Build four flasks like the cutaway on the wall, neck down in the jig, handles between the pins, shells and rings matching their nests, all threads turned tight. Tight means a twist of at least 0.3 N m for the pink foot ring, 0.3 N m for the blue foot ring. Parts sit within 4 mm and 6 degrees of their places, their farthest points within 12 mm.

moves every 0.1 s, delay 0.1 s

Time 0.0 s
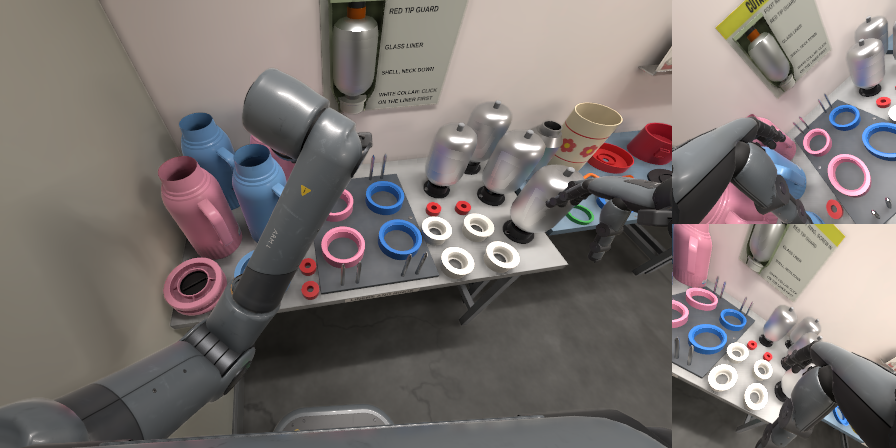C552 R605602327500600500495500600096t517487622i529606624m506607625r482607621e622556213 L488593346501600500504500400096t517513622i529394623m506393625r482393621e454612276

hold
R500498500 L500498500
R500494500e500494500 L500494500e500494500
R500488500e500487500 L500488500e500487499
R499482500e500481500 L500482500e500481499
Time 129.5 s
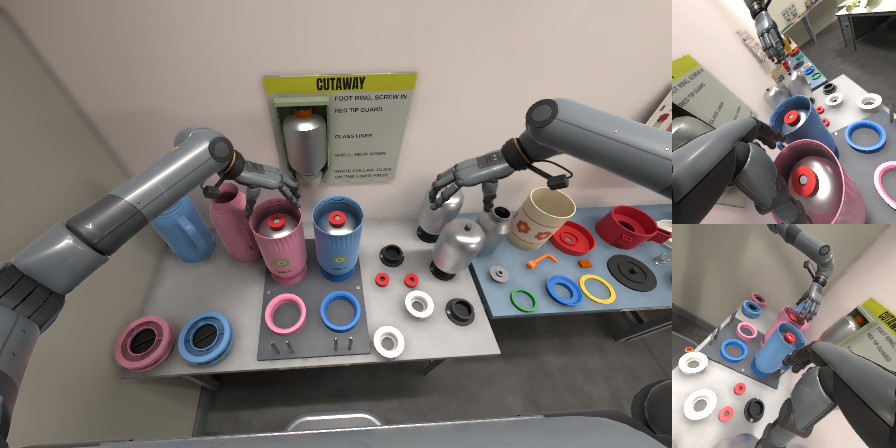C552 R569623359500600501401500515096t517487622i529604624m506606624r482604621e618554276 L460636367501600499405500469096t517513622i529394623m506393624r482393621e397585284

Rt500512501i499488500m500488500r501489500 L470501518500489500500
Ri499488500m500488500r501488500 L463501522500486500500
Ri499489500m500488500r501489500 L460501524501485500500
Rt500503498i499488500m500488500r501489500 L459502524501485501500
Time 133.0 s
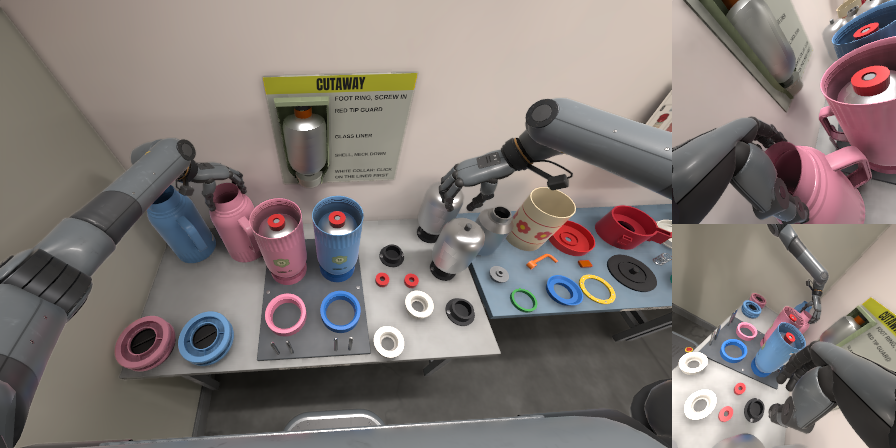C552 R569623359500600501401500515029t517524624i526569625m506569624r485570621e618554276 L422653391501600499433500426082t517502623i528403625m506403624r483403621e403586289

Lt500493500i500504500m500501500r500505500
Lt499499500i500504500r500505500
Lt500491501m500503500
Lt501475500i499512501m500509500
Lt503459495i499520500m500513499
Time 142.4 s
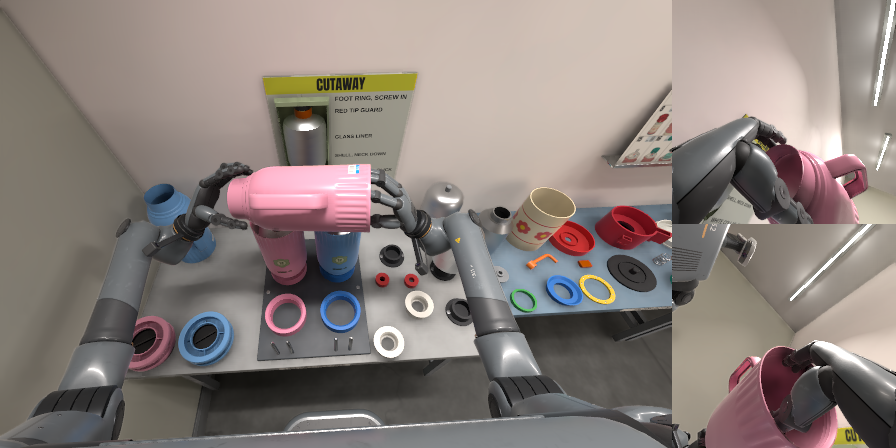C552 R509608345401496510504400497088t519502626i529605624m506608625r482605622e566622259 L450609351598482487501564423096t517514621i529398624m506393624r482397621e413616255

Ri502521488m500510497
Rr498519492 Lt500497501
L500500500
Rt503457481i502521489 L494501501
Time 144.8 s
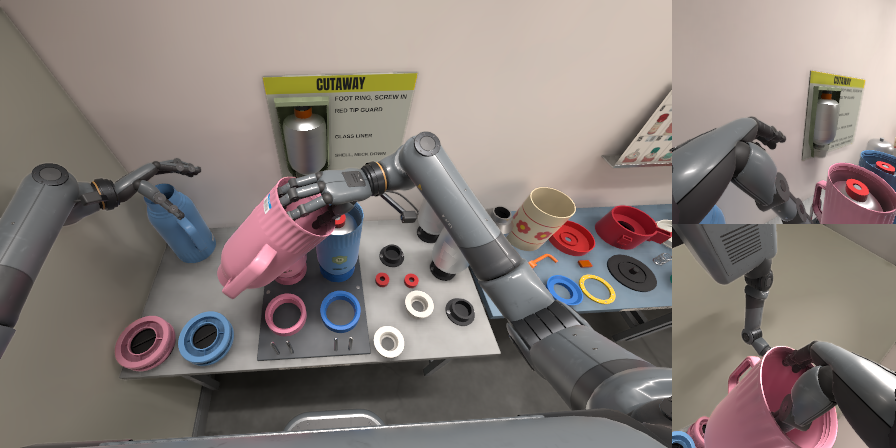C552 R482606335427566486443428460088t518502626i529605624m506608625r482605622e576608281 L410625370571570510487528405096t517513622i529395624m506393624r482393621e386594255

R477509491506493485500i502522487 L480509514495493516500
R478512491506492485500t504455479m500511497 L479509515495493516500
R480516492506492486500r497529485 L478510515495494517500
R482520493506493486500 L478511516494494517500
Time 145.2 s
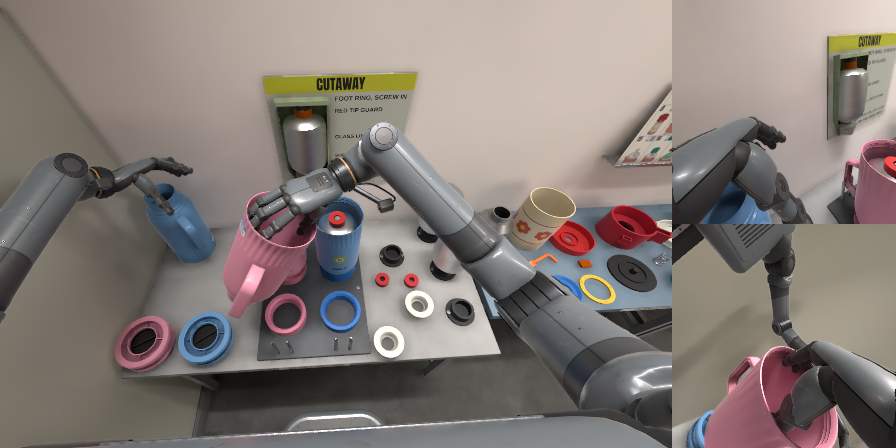C552 R473611331446583485434447447088t518502626i529605624m506607624r482605622e572603290 L401630376551586510490517402096t517513622i529395624m506393624r482393621e383589260

R484523494506493485500r497530484 L477512517494493517500
R487526495506493485500t505455479 L476512518495494517500
R489528496506493486500i503523487m500510497 L476513518495494517500
R492528497505493487500t505455478 L476513518495494516500
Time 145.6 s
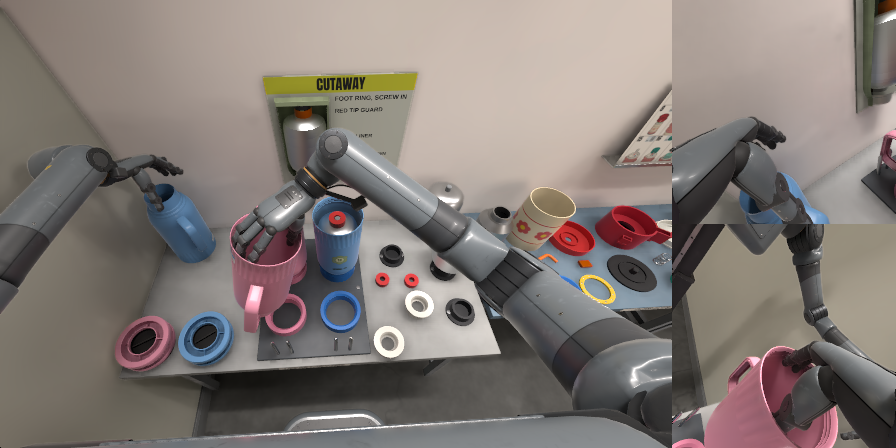C552 R467621329468594488430468436088t518502626i529605624m506608625r482605622e564598297 L390635384527596506496507400096t517513622i529395624m506393624r482393621e385585269

R495525497505494488500 L477513518496494515500
R497521498504495490500t505454478r497531483 L481511514497496513500
R498517499503496493500t505454478m500509497 L487508510497497509500
R499511499502498496500m500508497 L493504505498498505500
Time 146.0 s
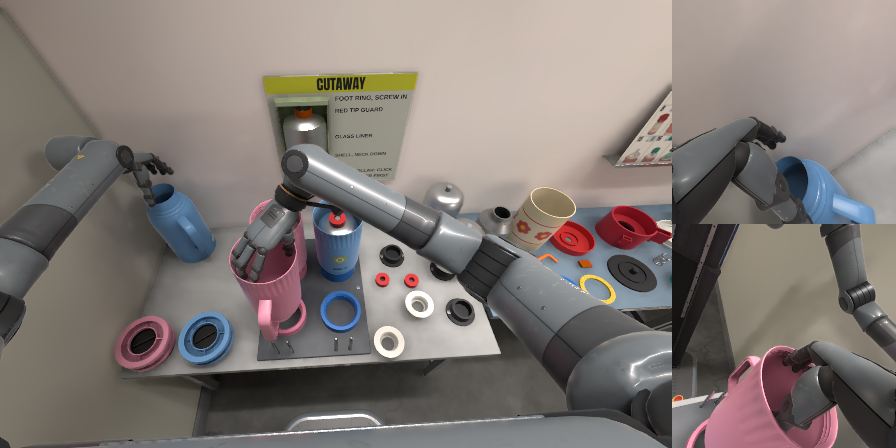C552 R465633328487599493432485428088t518503626i529606623m506609625r482606621e557595300 L379641391505600501503501400096t517513622i529395624m506393624r482393621e391583279

R500504499m500507497 L497501502
Rt505454478
hold
R500500500500500500500t506454479m500507498 L501500499
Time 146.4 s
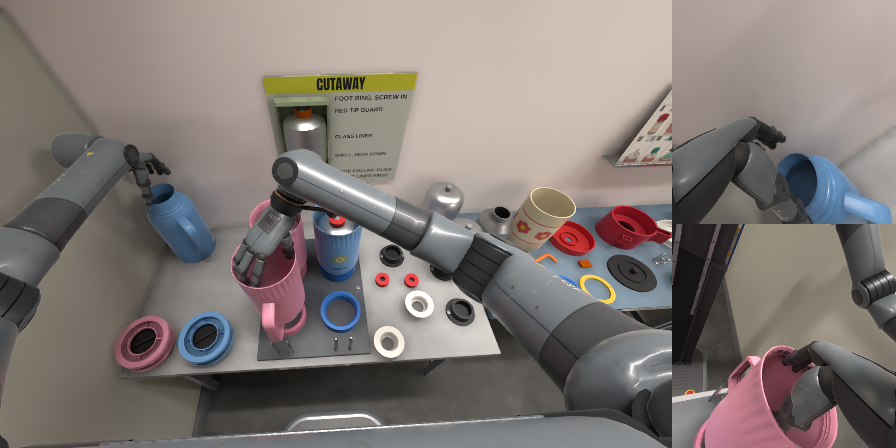C552 R464636328490599494433489426088t518503626i529606624m506608624r482606621e555595301 L377642393500600499505499400096t517513622i529395624m506393624r482393621e393582282

Rt506455479
Rr497531483
Rm500506498
Rt506455480m500506499
Ri502521488r497531482
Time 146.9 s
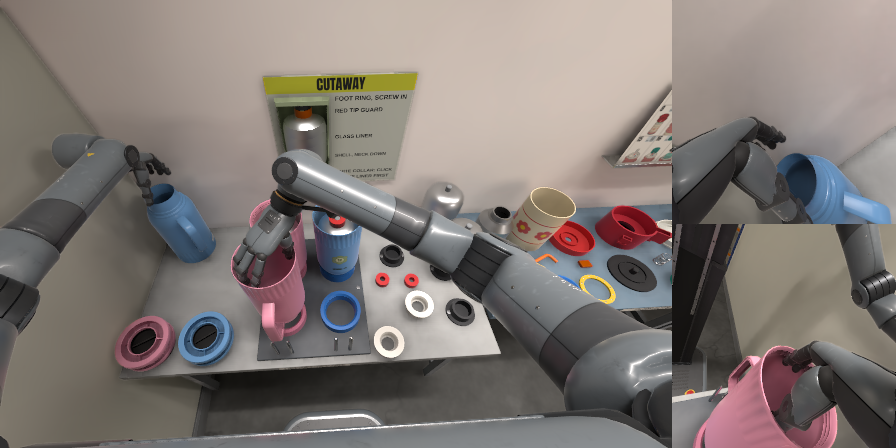C552 R464636328491599494433489426088t519503626i529606623m506608624r482606621e555595301 L377642393500600499505499400096t517513622i529395624m506393624r482393621e393582282

R501501500 L500501500t500496501i500503501m500504500r500503500
R501507500m500505499 L500506500t500493502i500502501m500502500r500505500
R501513499501499501500t506456480 L500512499t500486504i500506502m500503501
R501516499m500505498 L500517499t500497501i500501500m500501500
R500516500r497532482 L500519500t500502500m500502500
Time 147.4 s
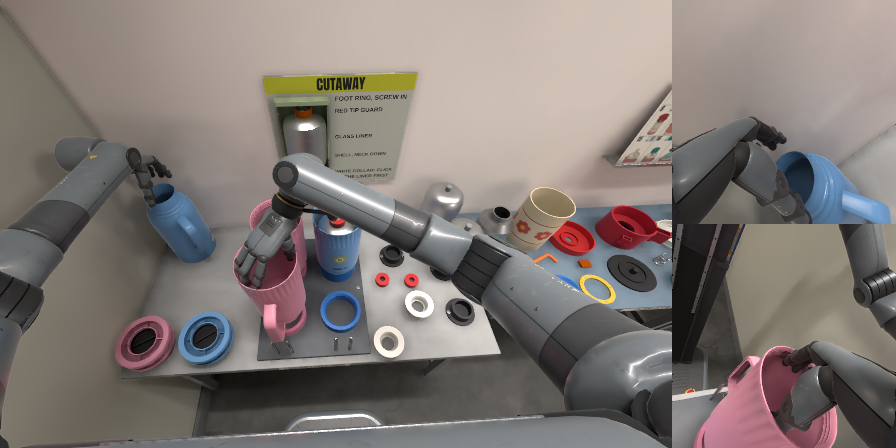C552 R465639328490599495434489426088t519502626i529605624m506608625r482605621e555596300 L377645392500600499505499400093t517506624i529398625m506396625r482397621e394583282

R500516500r497533482 L501518500i500498499
R500517500e498501499 L500514500
R500516499 L500509500
R501514500m500505499
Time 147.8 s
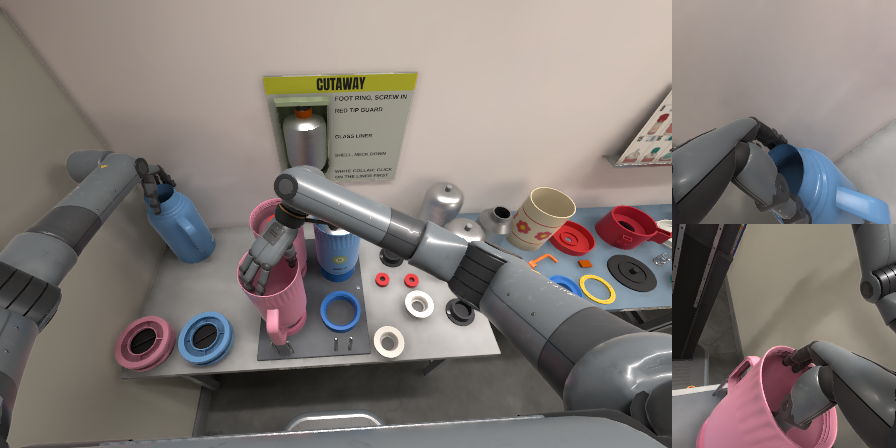C552 R465647328490599495434489426088t519502626i529606624m506608624r482606622e554597299 L377653392501600499505499400091t517508623i528402626m506397625r482398621e397585284

R501511500m500504499
R500508500500500500500r497532481
hold
Rr497532482
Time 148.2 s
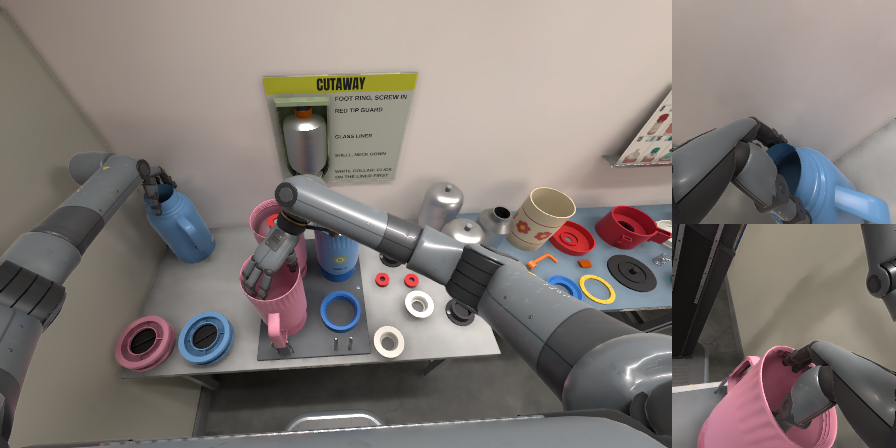C552 R464652328489599494434488426088t519502626i529606624m506608624r482606622e553598299 L377653393500600499505499400092t517508623i528402626m506397625r482398621e398585284

R501500500
Rt505456480r497532482
Rm500503499
hold
Rt505455479
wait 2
Rt504462485i502518490m500501500r497528485 Lt500499500r500501500
Rt499488496i500500499m500494500r500503498 Lt500494500i500500499m500505500r500505500
Rt498499497i499491501m500487500r501491499 Lt500494500i500500499
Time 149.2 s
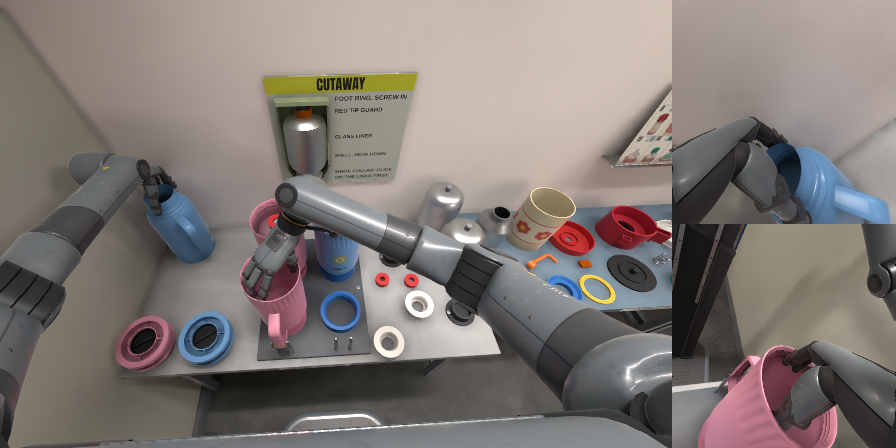C552 R465652328489599494434489426088t519503626i529606623m506608624r482606621e553598298 L377653392500600499505499400092t517508623i528402626m506397625r482398621e398585284

Rt498501497i499488501m500487500r501489500 Lt500494500i500499499m500505500r500505500
Rt499504498i499489500m500488500r501489500 Lt500501500i501493498m500505500r500505500
Rt500509499i499490499m500487500r501488500 Lm500505500r500505500
Rt500504500i499489500m500488500r501488500 Lm500505500r500505500
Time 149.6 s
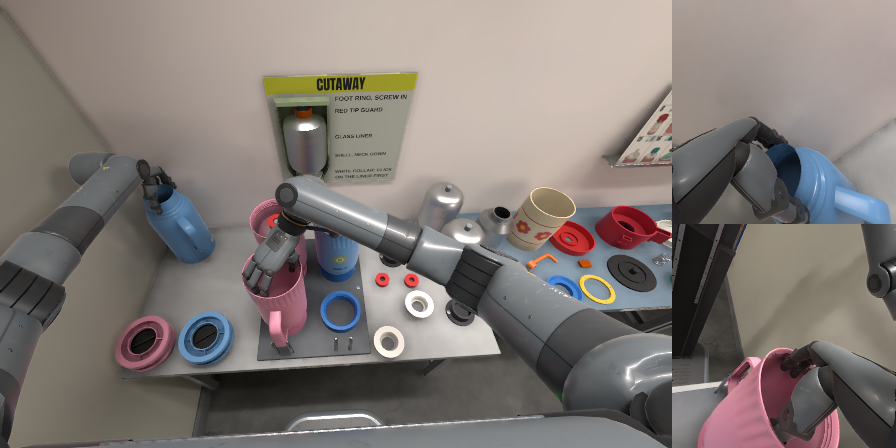C552 R465652328489599494434488426072t517505623i528593625m506594624r483595621e553598298 L377653393500600499505499400084t517504623i528404626m506403625r483404621e398585284

Rt500503500i499489500m500494500r501489500 Lm500505500r500505500
Rt500503500i499494500m500495500r500495500 Lm500505500r500505500
Rt500499500i500501500m500500501r500496500 Lt500488502i500502501m500502500r500499500
Rt500515499i499493500m500494500 Lt500471502i499512503m500506500
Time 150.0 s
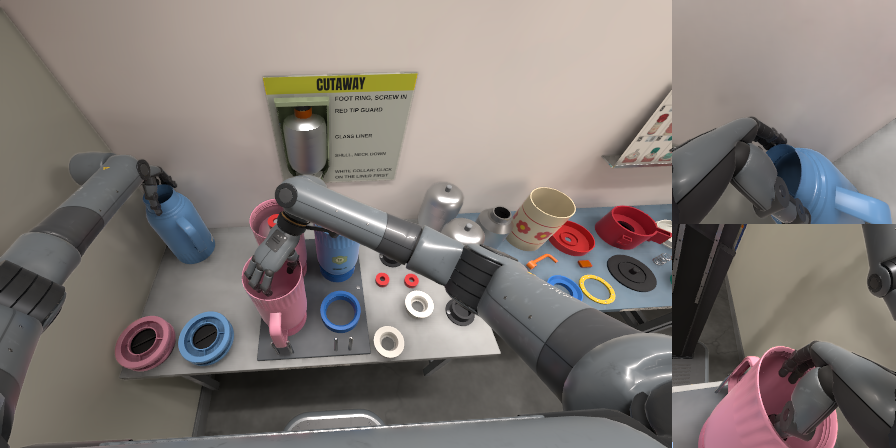C552 R465652328489599495434489426055t517511623i527581625m506583624r484582621e553598299 L377653393500600499505499400085t517506623i528400625m506408625r484411621e398585284

Rt502529495i499484498m500491498 Lt501456498i499521503m500510499
Rt502534492i498480496m500488497 Lt502459496i499520502m500517498
Rt499491501i500504500m500502500 Lm500519498
Lm500520498
